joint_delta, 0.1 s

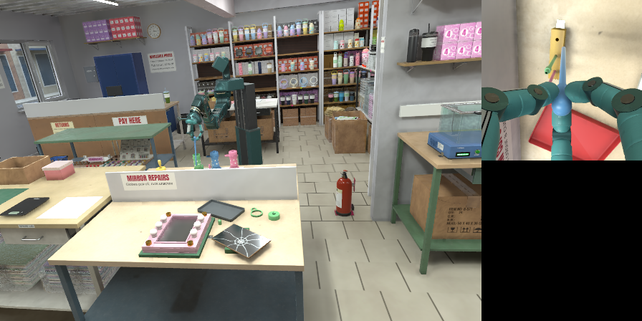R joints -46 71 73 -17 -98 -168, 530 414 334, 13 5 -99, -90 -42 -14, 9, tips 0 -12 150, 11 6 150, -13 7 150. Torso joints 656. Base. Camera 1204 2110 827, -47 -81 -35, -84 53 -9

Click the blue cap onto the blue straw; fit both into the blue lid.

R500504507499486496529t500531477i461478461m540477462 B500500500
